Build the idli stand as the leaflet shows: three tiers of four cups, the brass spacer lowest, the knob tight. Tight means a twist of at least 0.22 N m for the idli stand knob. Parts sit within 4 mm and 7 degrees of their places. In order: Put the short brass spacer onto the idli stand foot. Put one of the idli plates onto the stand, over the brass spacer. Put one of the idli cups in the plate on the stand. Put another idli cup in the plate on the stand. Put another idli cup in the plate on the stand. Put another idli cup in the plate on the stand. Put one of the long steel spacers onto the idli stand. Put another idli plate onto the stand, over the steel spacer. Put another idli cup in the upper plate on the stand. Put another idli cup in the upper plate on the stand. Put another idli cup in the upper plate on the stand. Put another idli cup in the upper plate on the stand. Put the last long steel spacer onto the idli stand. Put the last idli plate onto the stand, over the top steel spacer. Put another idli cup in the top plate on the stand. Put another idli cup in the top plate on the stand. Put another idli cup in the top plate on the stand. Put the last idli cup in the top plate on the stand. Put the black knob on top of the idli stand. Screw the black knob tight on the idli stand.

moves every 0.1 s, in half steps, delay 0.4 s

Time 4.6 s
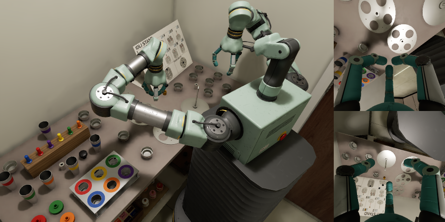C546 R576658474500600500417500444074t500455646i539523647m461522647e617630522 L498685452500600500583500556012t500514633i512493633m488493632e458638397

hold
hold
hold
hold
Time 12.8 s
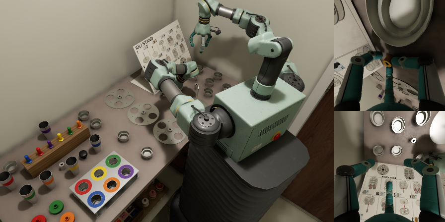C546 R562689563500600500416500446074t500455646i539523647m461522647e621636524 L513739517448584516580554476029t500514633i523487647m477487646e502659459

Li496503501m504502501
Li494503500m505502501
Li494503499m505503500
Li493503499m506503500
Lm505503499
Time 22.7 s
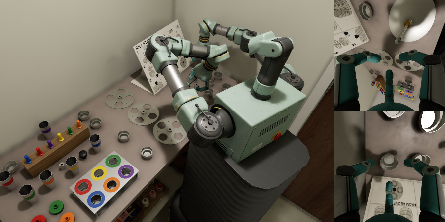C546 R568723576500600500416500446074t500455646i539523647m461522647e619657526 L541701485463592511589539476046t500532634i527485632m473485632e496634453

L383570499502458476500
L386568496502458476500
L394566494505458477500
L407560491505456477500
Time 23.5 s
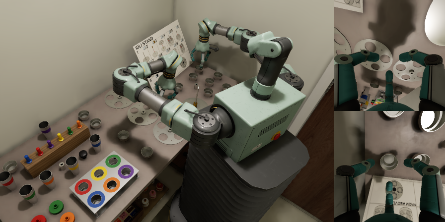C546 R568723576500600500416500446074t500455646i539523647m461522647e619657526 L506723484488599498597512522048t500532632i528484633m473484632e468658430

hold
hold
L502496499500500500500
hold
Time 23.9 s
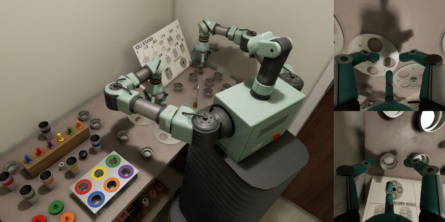C546 R568723576500600500416500446074t500455646i539523647m461522647e619657526 L498730483499600500591501542048t500532632i528484633m473484632e464665422

hold
L499498498
hold
R505496496
L501498497
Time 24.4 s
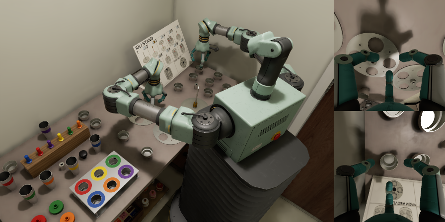C546 R568723576500600500416500446074t500455646i539523647m461522647e619657526 L498730484500600500590500543048t500532632i528484633m473484632e464665422

hold
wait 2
L504524499
L506550498499500498500e508544504
L506564498
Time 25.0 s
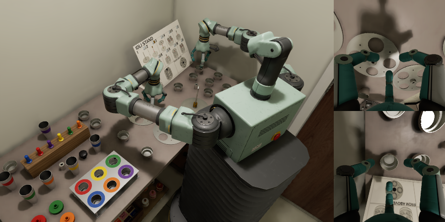C546 R568723576500600500416500446074t500455646i539523647m461522647e619657527 L498730484500600500590500543048t500532632i528484633m473484632e464665422

L503560497
L501544497
L501530497
L503518497
L501510497
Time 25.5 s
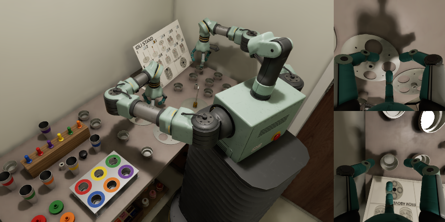C546 R568723576500600500416500446074t500455646i539523647m461522647e619657527 L498737484501600500590500543048t500532632i528484633m473484632e465671422

hold
hold
R501498496
L501500497
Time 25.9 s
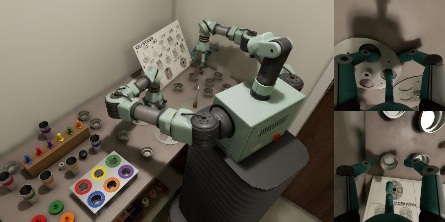C546 R568723576500600500416500446074t500455646i539523647m461522647e619657527 L498743484501600500590499543048t500532632i528484633m473484632e465674422

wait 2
L501498497500498500500t500496500i496502500m504503500
L501494497
hold
Lt500494500i496502500m504502500
Lt500499500i496502500m504502500
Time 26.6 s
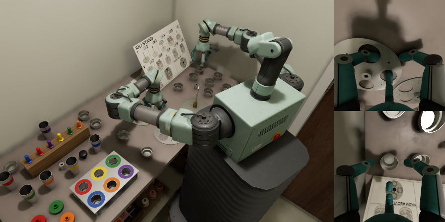C546 R568723576500600500416500446074t500455646i539523647m461522647e619657527 L498743484500600500590500543047t500531632i527484632m473484632e465674422

Lt500498499i498502499m503501499
Lt500493496i491506494m510506494
Lt500487493i484509489m516509489
Lt500485492i482510488m518511488
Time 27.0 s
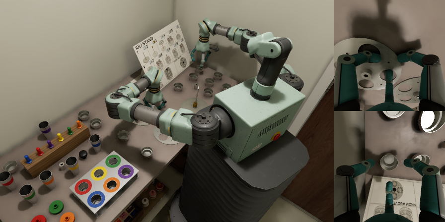C546 R568723576500600500416500446074t500455646i539523647m461522647e619657527 L498742484500600500590500544039t500527633i524486633m477486633e465674422

Lt500486492
Lt500487493i484510489m516510489
Lt500490495i487508492m513508492
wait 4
L502496499
hold
hold
L504484499501498502500
L506468498501492502500
L520446501501480502500
L538428505500468500500
L563416509500458500500i486508492m514509491
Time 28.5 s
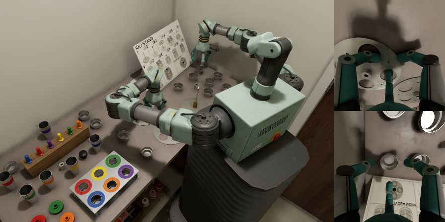C546 R568723576500600500416500446074t500455646i539523647m461522647e619657527 L498742484501600500590500544039t500527633i524486633m477486633e465674422

L583408513500454500500t500488493i484509490m516510489
L593404511500452500500t500487493i483510489m517510488
L597402510500452500500t500486492i482511488m518511487
L596402508498452501500
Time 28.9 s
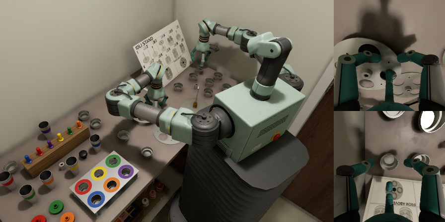C546 R568723576500600500416500446074t500455646i539523647m461522647e619657527 L503733485500600500583500556039t500527633i524486633m477486633e466669425

L596400508498452501500
L596402508500452500500e558460566
L598404507500452500500e562462565
L604412512500452500500
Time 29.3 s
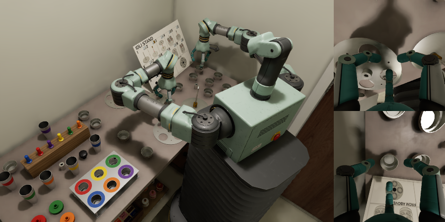C546 R568723576500600500416500446074t500455646i539523647m461522647e619657527 L520716487500600500562500578039t500527633i524486633m477486633e471663434

L610424516500452500500
L616444522500452500500
L620464527500452500500
L617486530500452500500
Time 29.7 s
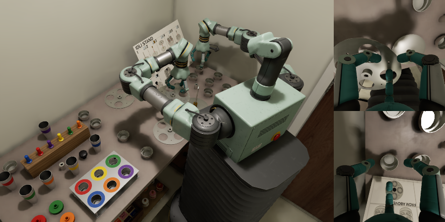C546 R568723576500600500416500446074t500455646i539523647m461522647e619657527 L534703489500600500543500590039t500527633i524486633m477486633e481656444

L607502532500452500500
L586512527500452500500
L562514520500454500500
L538510510500466500500
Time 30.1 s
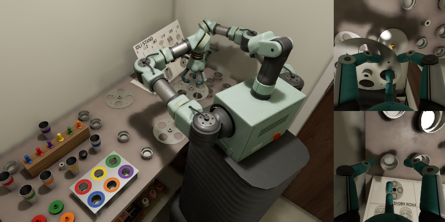C546 R569723576500600500416500446074t500455646i539523647m461522647e619657527 L555696494500600500514500599039t500527633i524486633m477486633e496653456

hold
hold
hold
hold
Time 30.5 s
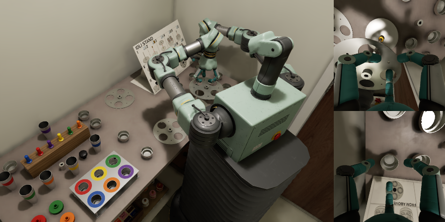C546 R569723576500600500416500446074t500455646i539523647m461522647e619657527 L564698498499600500492500600039t500527633i524486633m477486633e507655462

hold
L483498511499500498500
L464500524
L452502532
L450504533499500498500
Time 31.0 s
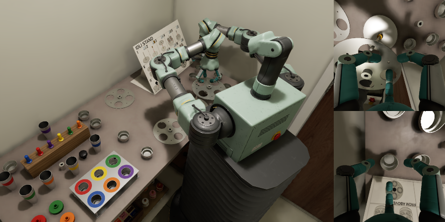C546 R568723576500600500416500446074t500455646i539523647m461522647e619657527 L565699498499600500489500599039t500527633i524486633m477486633e507656462

L458504530501500497500
L464504524
L472504516
L481506511
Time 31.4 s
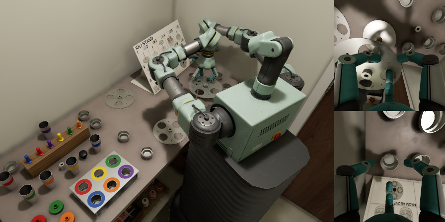C546 R568723576500600500416500446074t500455646i539523647m461522647e619657527 L559700503500600500489500599039t500527633i524486633m477486633e505656461

L489506504
L496508499
L499510498
L499510498
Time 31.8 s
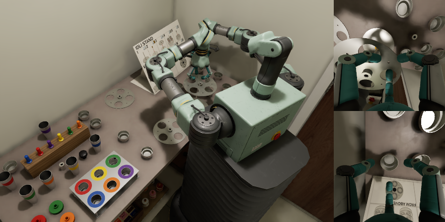C546 R569723576500600500416500446074t500455646i539523647m461522647e619657527 L554701506501600500489500599039t500527633i524486633m477486633e502656460

hold
L499502496
hold
hold
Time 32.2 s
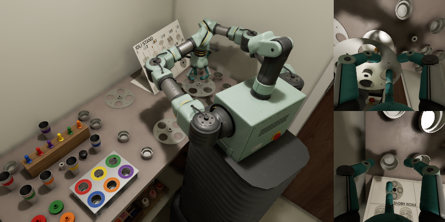C546 R569723576500600500416500446074t500455646i539523647m461522647e619657527 L554703507501600500489500599039t500527633i524486633m477486633e502657460

hold
L501496496
hold
hold
L500496494
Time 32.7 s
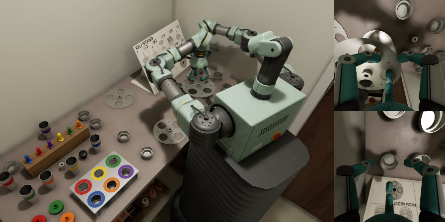C546 R568723576500600500416500446074t500455646i539523647m461522647e619657527 L554703507501600500489500599039t500527633i524486633m477486633e502657459

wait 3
L499504496497502499500
L499516498
L499534498
L501550497
L501564496e501556496
L501576496e502564495
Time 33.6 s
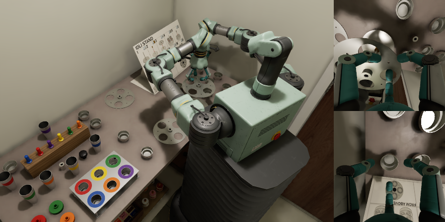C546 R568723576500600500416500446074t500455646i539523647m461522647e619657527 L554705507502600499490501599039t500527633i524486633m477486633e502658459

L499582496e504566494
L499584496e506564494
L501580496
L501572496
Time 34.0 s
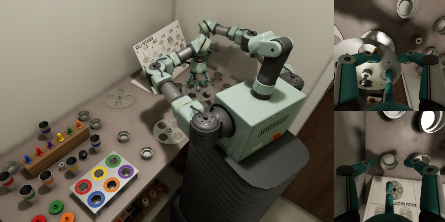C546 R569723576500600500416500446074t500455646i539523647m461522647e619657527 L554714507502600499490501599039t500527633i524486633m477486633e502666459

L501556496e505530496
L501540496e501512497
L499522496e499504498
L499512496
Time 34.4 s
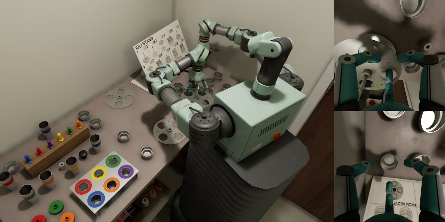C546 R568723576500600500416500446074t500455646i539523647m461522647e619657527 L554727507502600499490501599039t500527633i524486633m477486633e503675458

hold
hold
hold
hold
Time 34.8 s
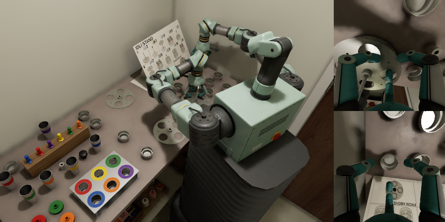C546 R568723576500600500416500446074t500455646i539523647m461522647e619657527 L554733506502600499490501599039t500527633i524486633m477486633e503677457

hold
R498532494t500504500i496498500m504498500 Lt500490495i486508491m515509490
R498564494t500505500i496497500 L501494496t500496498i495503497m505503497
R498574494i496497500m504498500 Lt500501500i501500500m499500500
R501556496t500505500i496497500m504497500 L501492497t500502500i502499500m498499500
R501530496t500504500i495497500m504497500 L499478498t500504500i503498500m497498500
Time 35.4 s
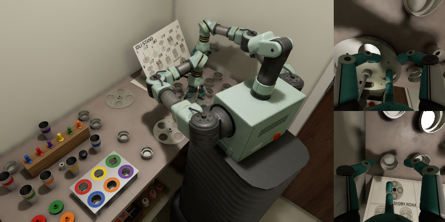C546 R569723576500600500416500446074t500455646i539523647m461522647e619657527 L554733506502600499490501599039t500527633i524486633m477486633e503677457

Rt500504500m504497500 L499462496t500505501i506496503m494496502
Rt500504500i495498500m505498500 L490440497t500507506i508495508m491495508
Rt500504500i495498500m505498500 L475424496t500508508
Rt500504500i495497500m505498500 L445414494
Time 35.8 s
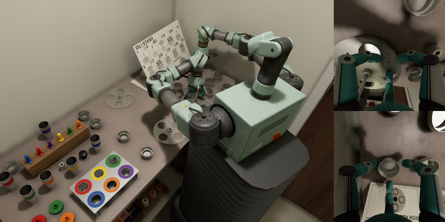C546 R568734576500600500416500446063t500461646i534520647m466520647e618664526 L554733506502600499490501599041t500528633i525486633m476486633e503676457

Rt500504500i496497500m505497500 L414412492t500504504
Rt500501500i499499499m501499499 L390418489t500501501
R500494494502500499500t500503499i495497498m505497498 L375426483t500501500
R501482496t500507498i490494497m509495497 L371434472501500502500t500500499e417454441
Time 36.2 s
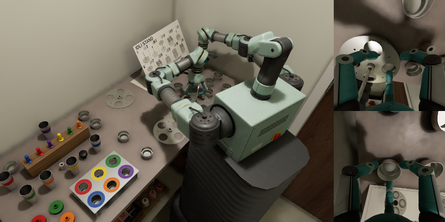C546 R568735576500600500416500446051t500465646i529517647m471517647e618664526 L552724506502600499490501599060t500537639i533481640m467481640e500669457

R500468494t500508498i489494497m510494497 L369438462e417462434
R499450485 L371440453
R496440470i491495497 L370438451
R489438440499498498500 L370438451
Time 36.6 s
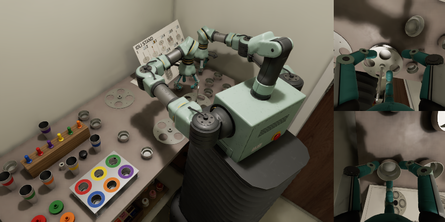C546 R568735576500600500416500446049t500466646i528516646m472516646e618664526 L535712505502600499490501599062t500539641i533480641m466481641e487659450

R481442411 L372438450
R472452387 L377440453
R469462373497500499500 L386442456
R463474367 L404450462501500502500
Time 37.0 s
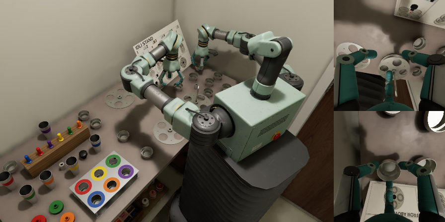C546 R568728574500600501416501446048t500467646i527516647m473515646e622659527 L514702498501600500490500599062t500539641i533480641m466481641e474653438

R460486364 L425460469
R456494365497500499500 L453474481
R453500364497500497500
R453502364
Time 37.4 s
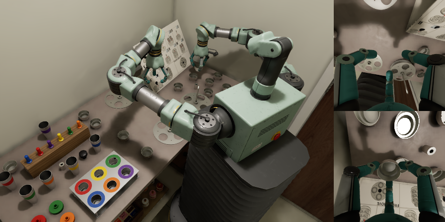C546 R563721557501600500416501445048t500467646i527516647m473515646e627655528 L494693491501600500490500599062t500539641i533480641m466481641e466645426

R453500364
R456496365497500499500
R458492364
R462492371497500499500
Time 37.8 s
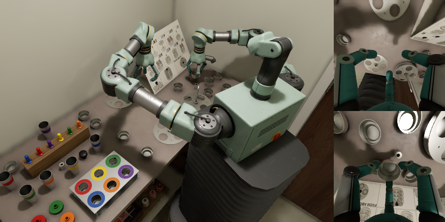C546 R556720535502600499416502445048t500467646i527516647m473515646e624655527 L487689488500600500490500599062t500539641i533480641m466481641e465643422

R467494384
R474500409497500499500
R483506436
R491506463i491494497m509496497
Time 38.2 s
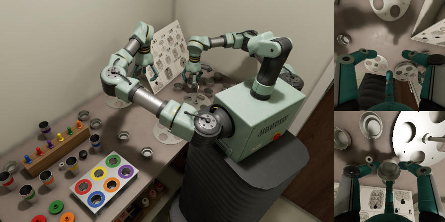C546 R549720514503600499416502445048t500467646i527516647m473515646e615657526 L486689488500600500490500599062t500539641i533480641m466481641e465643422

R497502480
hold
hold
hold
